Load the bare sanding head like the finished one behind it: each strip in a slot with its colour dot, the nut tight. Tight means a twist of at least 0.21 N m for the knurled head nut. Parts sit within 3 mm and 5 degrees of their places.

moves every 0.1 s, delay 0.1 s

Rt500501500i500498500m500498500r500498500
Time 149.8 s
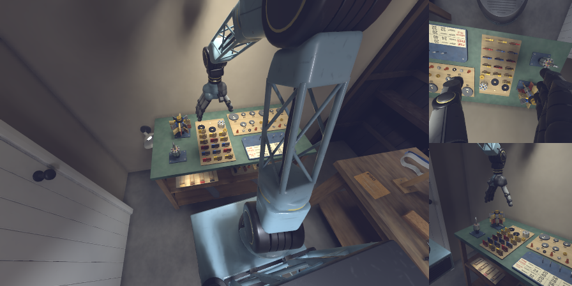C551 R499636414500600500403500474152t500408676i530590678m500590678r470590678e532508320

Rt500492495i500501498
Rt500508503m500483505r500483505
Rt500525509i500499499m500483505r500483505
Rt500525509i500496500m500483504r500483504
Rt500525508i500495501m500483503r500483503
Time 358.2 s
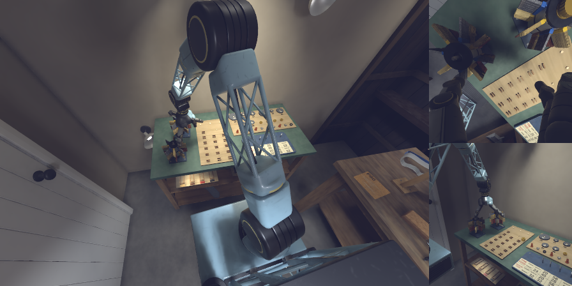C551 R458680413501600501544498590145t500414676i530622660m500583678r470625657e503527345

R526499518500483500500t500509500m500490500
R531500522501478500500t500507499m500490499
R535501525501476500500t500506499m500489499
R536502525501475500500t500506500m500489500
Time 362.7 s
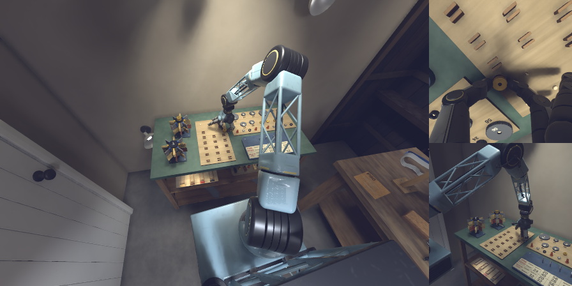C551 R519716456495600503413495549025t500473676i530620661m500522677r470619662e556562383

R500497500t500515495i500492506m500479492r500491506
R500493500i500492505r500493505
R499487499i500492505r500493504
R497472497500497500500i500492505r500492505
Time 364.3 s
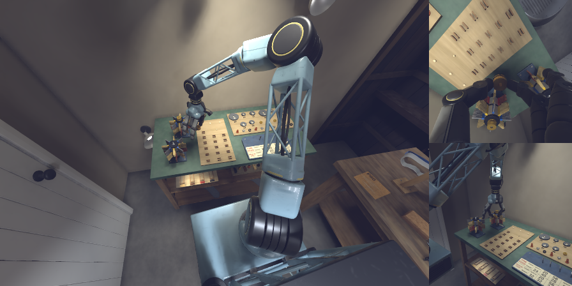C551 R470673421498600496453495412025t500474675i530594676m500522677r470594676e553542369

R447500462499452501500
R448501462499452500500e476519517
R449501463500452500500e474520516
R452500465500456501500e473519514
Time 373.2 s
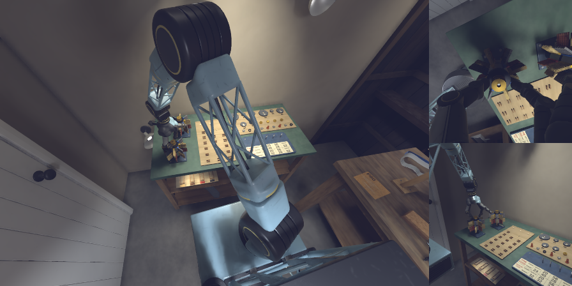C551 R435680398501600505508494599043t500465676i530625657m500532678r470625657e489527337

R499499500500451501500
R500499500499451500500
R500500499499451500500i500501499
R499500499500451500500
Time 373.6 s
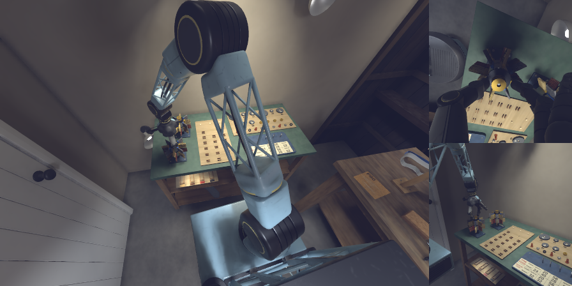C551 R435680398497600504440495580043t500465676i530624658m500532678r470625657e499528344

R500500500500451500500
R500500499500451500500i500502498
R500500499499451500500
R501500499499451500500e525512523
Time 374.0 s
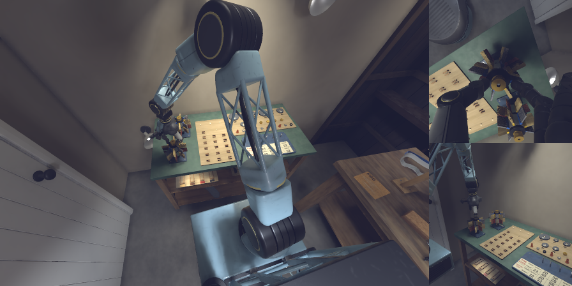C551 R434680398496600501402495520043t500465676i530623659m500532678r470625657e508530352

R500500500500451500500
R500500500500451500500
R500500499500451500500
R501501500499451500500
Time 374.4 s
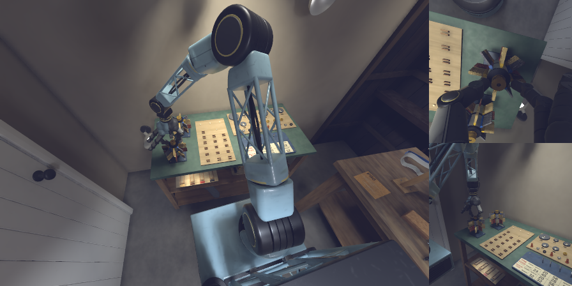C551 R435679398496600498413496450043t500465676i530623659m500532678r470625657e517535360

R501501500499451500500
R501500499500451500500
R501500499500451500500
R501500500500451500500e516519520
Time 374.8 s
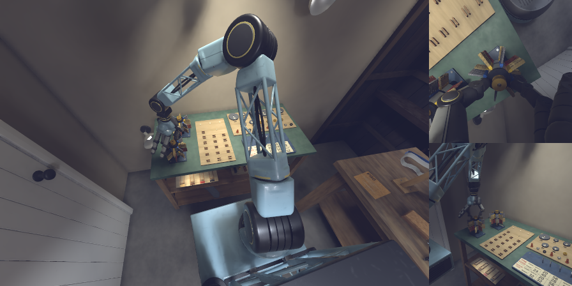C551 R435679397499600495469495405043t500465676i530623659m500532678r470625657e524542368

R501500501500451500500
R501500500500451500500
R500500499500452500500
R500501500500461500500
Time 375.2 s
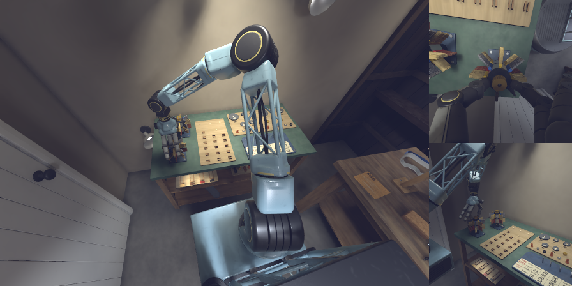C551 R435680397502600495539495408043t500465676i530623659m500532678r470625657e529550376

R500501500500476500500
R500500499500489500500
hold
hold
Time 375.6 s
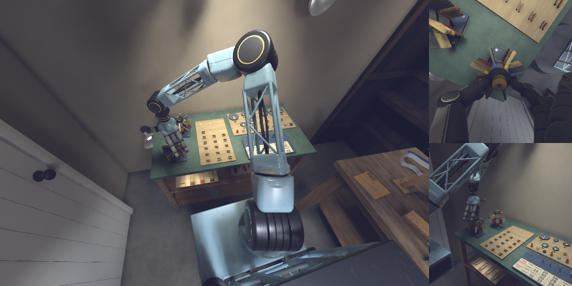C551 R435680397503600496559495420043t500465676i530623659m500532678r470625657e530552377

hold
hold
R501500500500498500500t500503500i500502498m500497500
R501499500500495500500t500505500m500496500
R501499500500494500500
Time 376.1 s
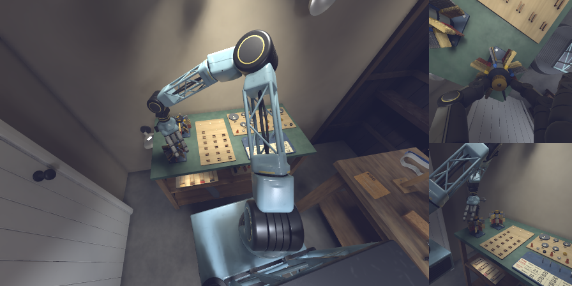C551 R435680397503600496561495421041t500466676i530623659m500531678r470625657e530552377

R500500500500495500500t500505500m500496500
R500501500500496500500t500504500m500496500
R500500500500497500500t500504500
Rt500499500m500496500
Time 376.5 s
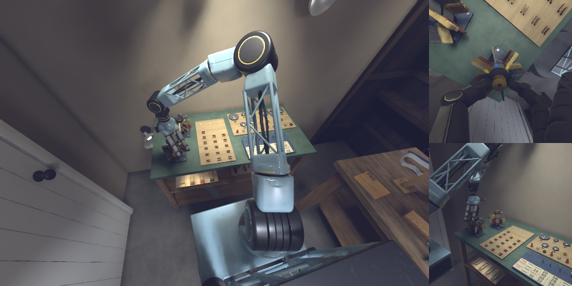C551 R435680397503600496567495426031t500471676i530622659m500526678r470625657e531553378

R501500500m500496500
R501500500500504500500
R500500500500510500500m500496501
R500500499500525500500e496494495
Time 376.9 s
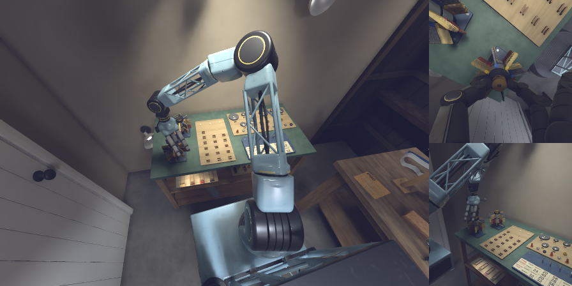C551 R436680397503600496564495423029t500470676i530622659m500522678r470625657e531553378

R499500500500539500500t500501500m500499500
R499499500500546500500t500507498i500501499m500492496r500497502
R499499500500548500500t500512497i500497502m500483493r500494505
R499500500500549500500t500514495i500493505m500479491r500493506
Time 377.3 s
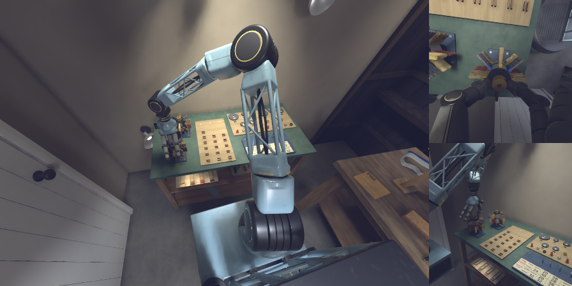C551 R435680397500600495504495400025t500472675i530620661m500520677r470622659e527546372

R499500500500549500500t500513496i500492506r500492506
R499499500500550500500t500513496i500495504m500480492r500492506
R499499500500550500500i500498501r500492506
R499499500500550500500r500492505e486485483
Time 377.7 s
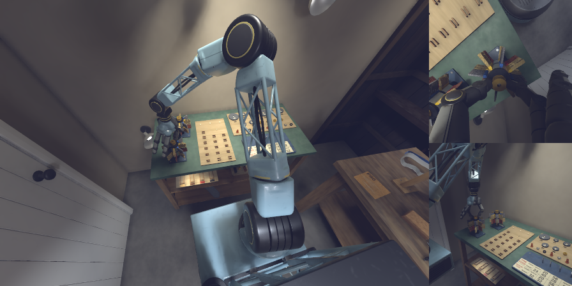C551 R435680397498600496443495418023t500473675i530609670m500520677r470614666e522540366

R500499501500550500500i500499500r500492505
R500500501500550501500i500495503r500492505
R500499500500549500500i500493504r500492505
R500499501500548500500i500493504r500492504
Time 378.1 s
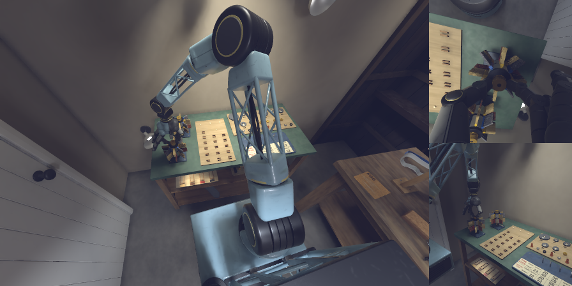C551 R435680398495600499401495486023t500473675i530605672m500520677r470603672e513533357

R500500501500548500500
R500499501500548500500i500496502
R500500501500548500500i500496502r500496501
R500500501501548500500
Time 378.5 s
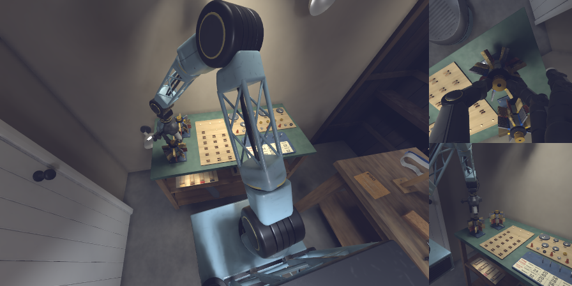C551 R435680398496600502416495553023t500473675i530600674m500520677r470597675e504529348

R500500501501548500500
R501500501500548500500
R501500501500549500500t500514496i500498501
R501500501500549500500
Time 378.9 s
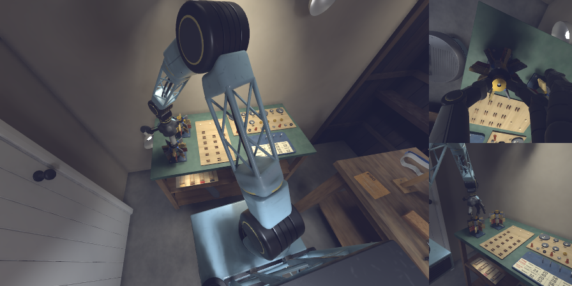C551 R435680398499600504471495596023t500473675i530598675m500520677r470594676e494527340

R501500500501550500500
R501500500501550500500e480501485
R501500500500550500500
R501500500500550500500
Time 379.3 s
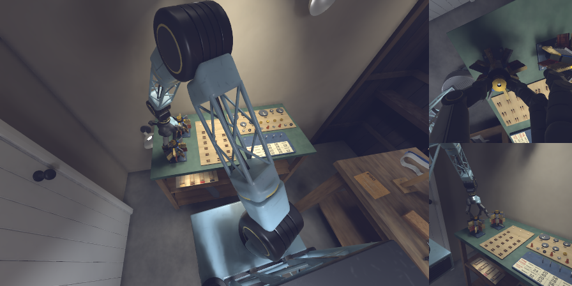C551 R436680399502600505534495594023t500473675i530597676m500520677r470594676e488527335

R501500500500551499500
R501500500500551499500
R501500500500552500500
R501500499500552500500
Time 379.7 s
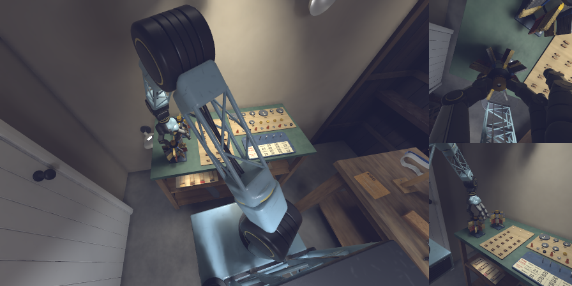C551 R436680398505600501593495537023t500473676i530597676m500520677r470594676e478529328

R501500499500552499500
R500500499500552499500
R500500499500552499500
R500500500500551500500
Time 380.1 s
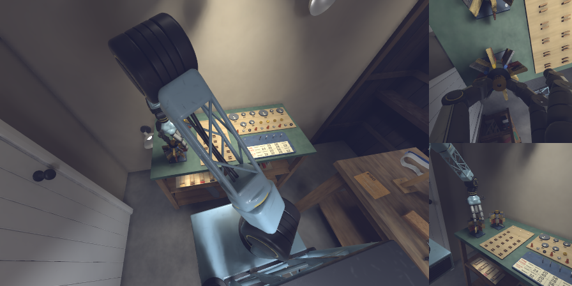C551 R436680398505600498592494462023t500473676i530597676m500520677r470594676e470532323

R500500500500546500500
R500500500500532500500
R500500500500517499500
R500500500500507499500
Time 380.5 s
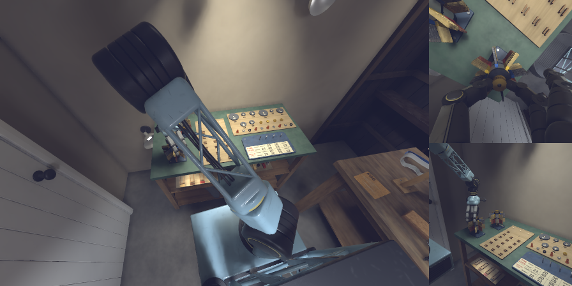C551 R436680398503600496563494423023t500473675i530597676m500520677r470594676e466534320

hold
hold
R501500500500501500500t500510497m500485495
R501500500500502500500t500503499m500495499
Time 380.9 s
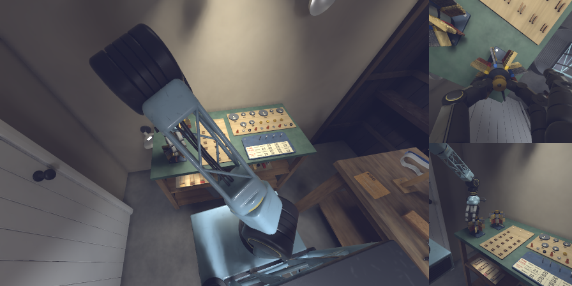C551 R435680398504600496561494421023t500473675i530597676m500520677r470594676e465534320

R501500500500498500500t500499500m500501500e495502495
R501500500500490500500e496501496
R500500500500475500500t500499500
R501500500500461500500m500501500
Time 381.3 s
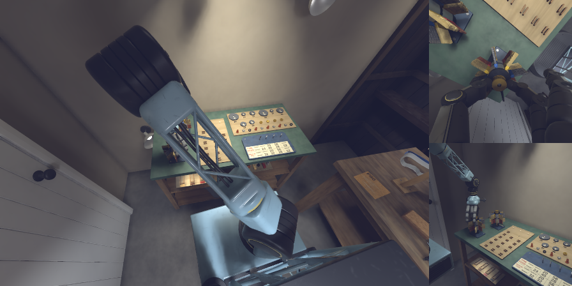C551 R436680398504600496573494432028t500471676i530597676m500522678r470594676e465534320

R501500500500453500500t500497500i500504498m500503500r500504498
R500500500500449500500t500493500i500512494m500509500r500512494
R500500500500448500500t500492500i500517490m500510500r500516491
R501499501500448500500t500495500i500518487m500507500r500521488
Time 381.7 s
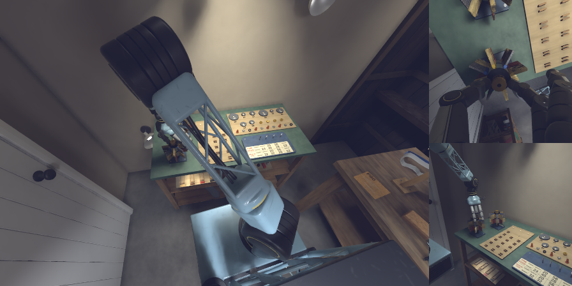C551 R436680398506600500600494498040t500465676i530608670m500529678r470604671e471531324

R501499501500449500500t500499500i500512491r500515491
R499500501500449500500t500502500r500511492
R499500501500448500500r500507494
R499500500500448500500i500505496r500506495
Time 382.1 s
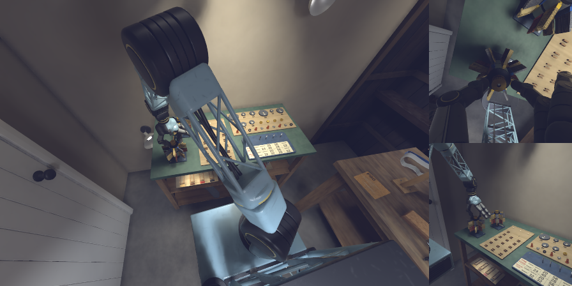C551 R436680398505600504574494567044t500465676i530619662m500532678r470620661e479529329

R500500500499449500500i500505495
R500500500499450500500i500505495
R500499500499451500500
R499499500500451501500
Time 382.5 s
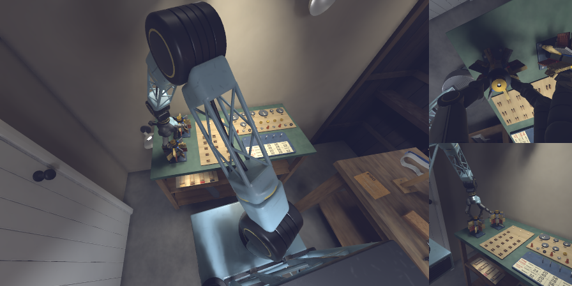C551 R435680398502600505508495600043t500465676i530620661m500532678r470625657e487527335

R499499500500451501500
R500500500500451500500
R500500500500451500500
R499500499499451500500
